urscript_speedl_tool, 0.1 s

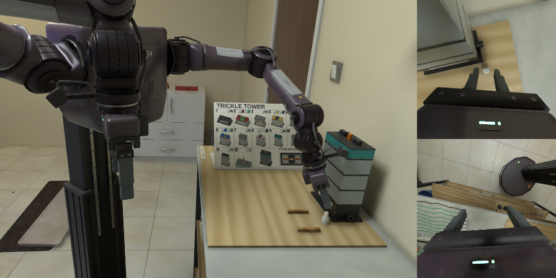R -138 250 483, 0 100 0, -38 0 92, 94. L 396 495 854, 40 91 -9, -24 1 -97, 34. Base. Camera 584, 2 34 94, 100 -5 0

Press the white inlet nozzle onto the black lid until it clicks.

speedl(in_tool([0.000, 0.000, 0.000, 0.00, 0.00, 0.00]), a=5) # right
rq_move(37) # right
speedl(in_tool([-0.028, -0.011, 0.086, 0.00, 0.00, 0.00]), a=5) # left
rq_move(157) # left
set_base([0.000, 0.000, 0.00])
